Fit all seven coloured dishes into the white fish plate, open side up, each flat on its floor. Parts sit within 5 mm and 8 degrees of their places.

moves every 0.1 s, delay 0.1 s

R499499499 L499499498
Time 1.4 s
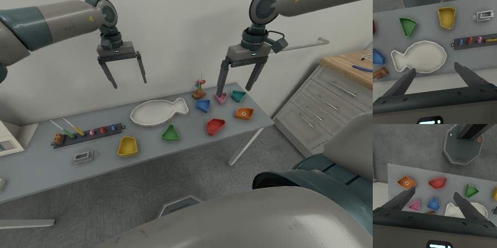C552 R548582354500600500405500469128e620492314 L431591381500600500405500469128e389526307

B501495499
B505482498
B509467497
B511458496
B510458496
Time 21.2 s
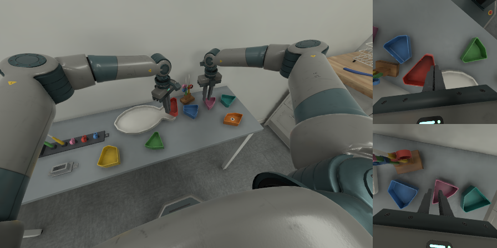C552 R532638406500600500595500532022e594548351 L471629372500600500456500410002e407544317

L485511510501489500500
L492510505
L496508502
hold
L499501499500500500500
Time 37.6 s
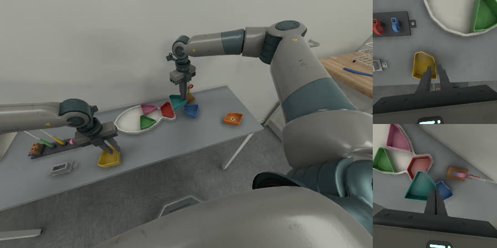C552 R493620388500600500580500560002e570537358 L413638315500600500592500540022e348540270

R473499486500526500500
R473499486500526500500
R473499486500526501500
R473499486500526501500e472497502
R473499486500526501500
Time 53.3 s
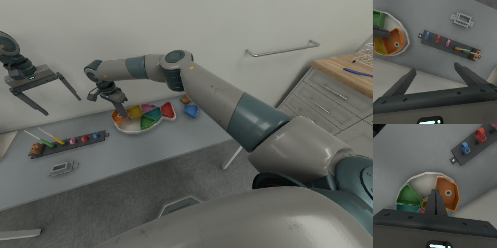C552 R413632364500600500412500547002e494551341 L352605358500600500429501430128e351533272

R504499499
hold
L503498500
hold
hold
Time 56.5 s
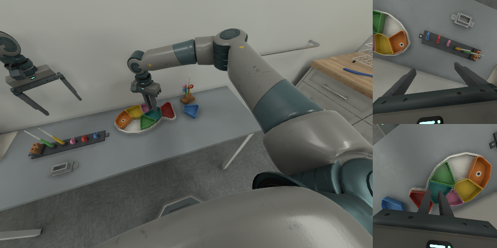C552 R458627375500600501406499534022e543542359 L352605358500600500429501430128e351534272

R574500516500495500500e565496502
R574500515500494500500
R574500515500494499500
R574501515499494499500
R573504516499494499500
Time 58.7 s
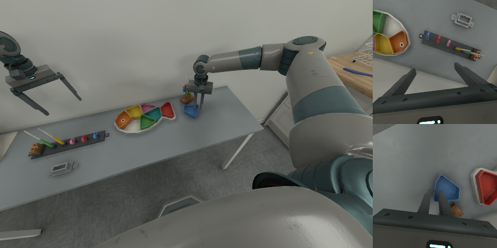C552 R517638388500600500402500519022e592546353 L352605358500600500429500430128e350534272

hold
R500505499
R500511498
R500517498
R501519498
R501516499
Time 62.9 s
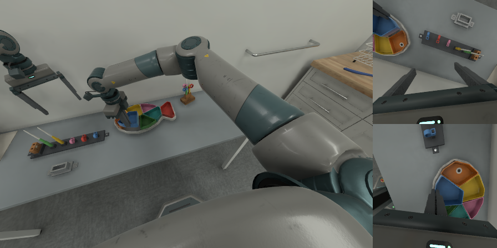C552 R422632349500600500502500600002e506545348 L353604358500600500429501430128e351533272

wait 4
R502499499
R502499499500501500500
hold
hold
hold
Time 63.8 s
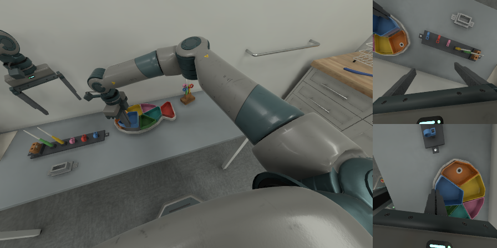C552 R422632349500600500503500600002e506545348 L353604358500600500429501430128e351533272

R502500499
R503503498
R503509498
R502514499
R502518500
R501520500
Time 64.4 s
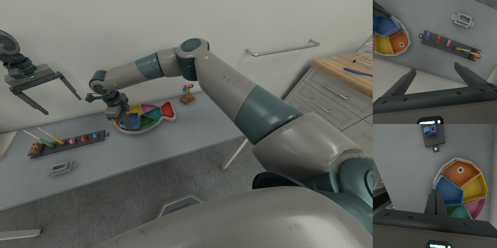C552 R423636349500600500503500600002e506547348 L353604358500600500429501430128e351533272

R502519500
R502516500e494510497
R501511500
R501507498500500500512
R501503498
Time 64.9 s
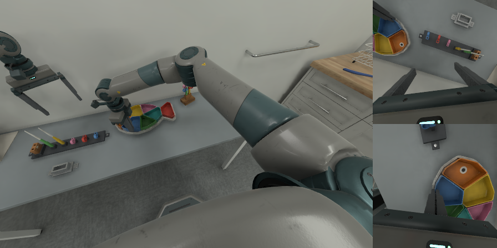C552 R423645349500600500502500600002e505553347 L353607358500600500429501430128e351534272

R501498499
R501492500
R502485500500500500508
R503473500
R507461501500500500526
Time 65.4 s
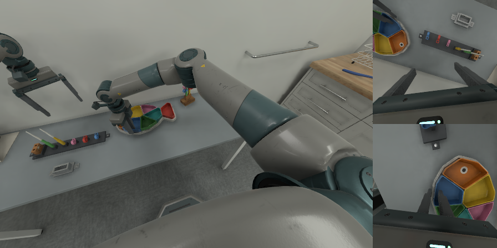C552 R423643349500600500502500600022e505551348 L353607358500600500429501430128e351534272

R516449504
R526443508500500500526
R536441511
R542443513500500500527
R545449514
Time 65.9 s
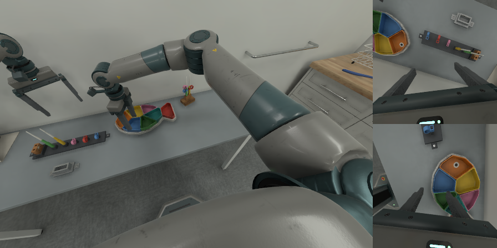C552 R431623352500600501502499600089e517537352 L353607358500600500429501430128e351534272

R543455513499500500526
R536465510499500499500
R526474507
R516485504
hold
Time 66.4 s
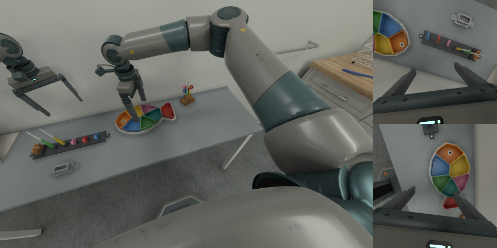C552 R445608356500600500502500600128e530529355 L352607358500600500429501430128e350534272

R504496500
hold
hold
hold
hold
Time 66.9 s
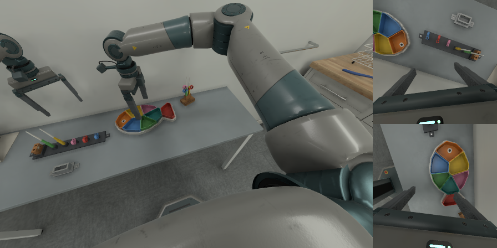C552 R446607357500600500502500600128e531528355 L352607358500600500429501430128e351534272

hold
hold
hold
hold
hold
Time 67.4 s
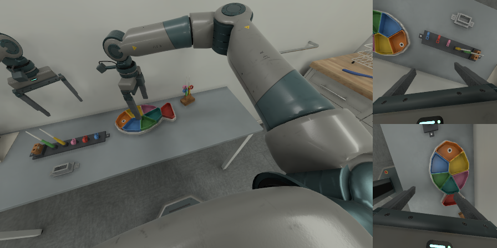C552 R446607357500600500502500600128e531528355 L352607358500600500429501430128e351534272

hold
hold
hold
hold
hold
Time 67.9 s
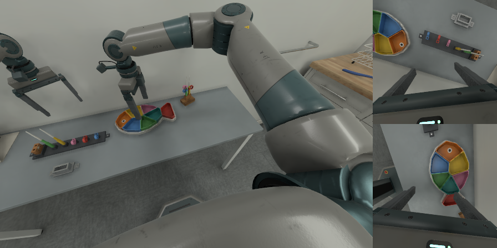C552 R446607357500600500502500600128e531528355 L352607358500600500429501430128e351534272

done
